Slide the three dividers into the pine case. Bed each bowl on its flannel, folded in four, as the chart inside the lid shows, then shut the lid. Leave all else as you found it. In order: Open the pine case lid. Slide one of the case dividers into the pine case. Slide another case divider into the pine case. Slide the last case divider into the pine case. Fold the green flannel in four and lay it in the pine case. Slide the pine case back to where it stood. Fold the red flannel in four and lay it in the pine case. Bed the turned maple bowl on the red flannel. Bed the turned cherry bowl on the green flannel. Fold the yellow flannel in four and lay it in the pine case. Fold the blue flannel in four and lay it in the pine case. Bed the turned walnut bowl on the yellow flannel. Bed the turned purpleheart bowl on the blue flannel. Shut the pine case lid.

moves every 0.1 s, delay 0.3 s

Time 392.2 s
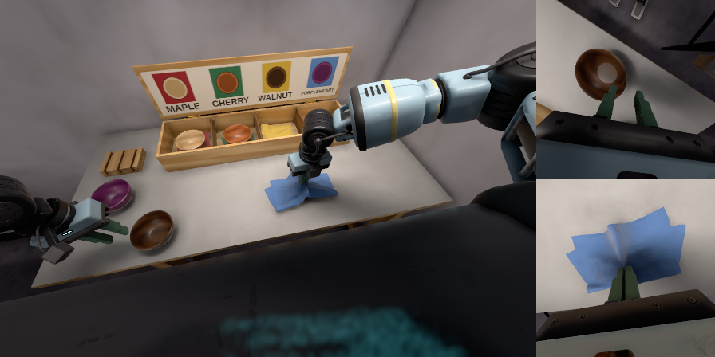C556 R529620330500600500595500530002e596531313 L404612283515599508414517452032e358536215 E488555

R500502497
R501504495
R503506492
R503507489
R503509489
R503511490
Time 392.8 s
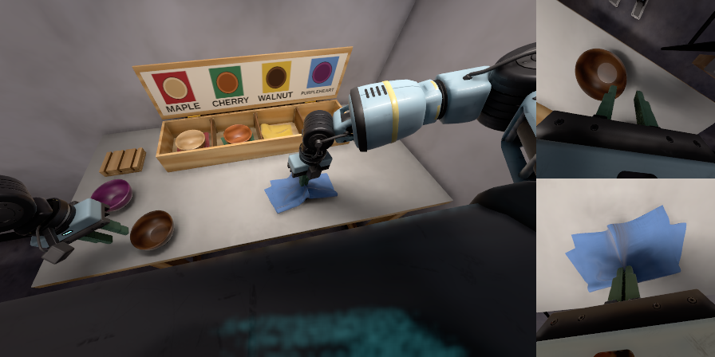C556 R529620329500600500595500530002e596531312 L404612283515599508414517452032e358536215 E488555

R503512492
R502512494e498503501
R501513496
R500513497
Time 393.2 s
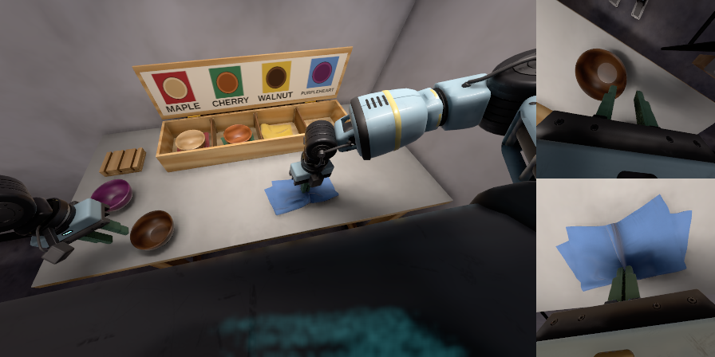C556 R530624325500600500595500530002e597533312 L404612283515599508414517452032e358536215 E488555

R501511498
R501508499
hold
R500501500
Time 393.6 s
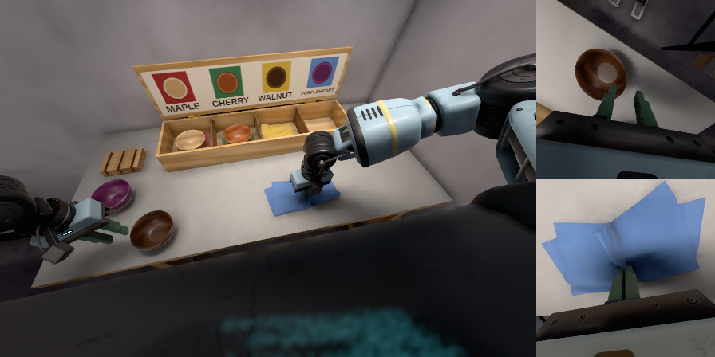C556 R531630323500600500595500530002e596535313 L404612283515599508414517452032e358536215 E488555

hold
hold
hold
R500501500
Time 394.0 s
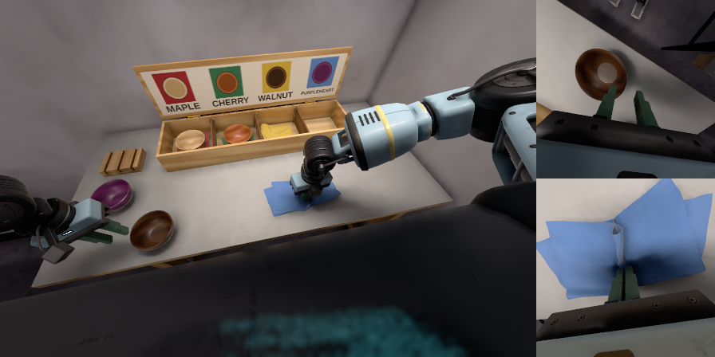C556 R531632322500600500595500530002e596537313 L404612283515599508414517452032e358536215 E488555

R500503500
hold
R500501500500500500512
hold
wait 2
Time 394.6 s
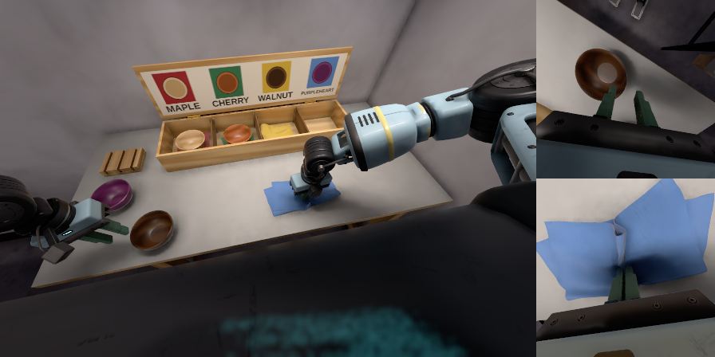C556 R531633322500600500596500530002e596537313 L404612283515599508414517452032e358536215 E488555

R500500500500500500510
hold
R500500500500500500510
hold
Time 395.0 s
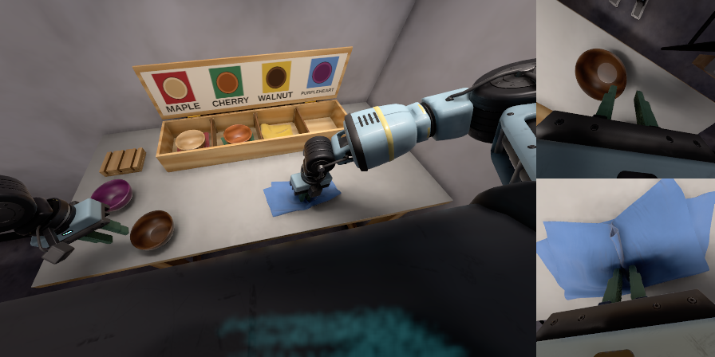C556 R531633322500600500596500530014e596537313 L404612283515599508414517452032e358536215 E488555

hold
hold
R500497500500500500504
R500494500500499500526
